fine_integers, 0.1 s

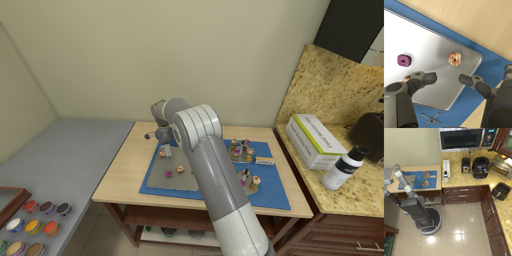R 670 272 74, 3 1 -100, 97 23 3, 45, tips 0 -36 158, 30 124 157, 0 33 160, -30 124 157. Base. Head -2 39. Camera 26 153 753, 78 -3 -62, -4 -100 0
66987,27221,7386,19348,24461,410,4550,0,-3574,15773,3035,12425,15717,0,3306,15976,-3034,12430,15699,0,0,0,-362,6753

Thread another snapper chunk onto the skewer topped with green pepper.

68011,30119,6264,19861,24011,588,4579,0,-3562,15779,3034,12384,15765,0,3316,15967,-3034,12460,15672,14,-1,2,-361,6753
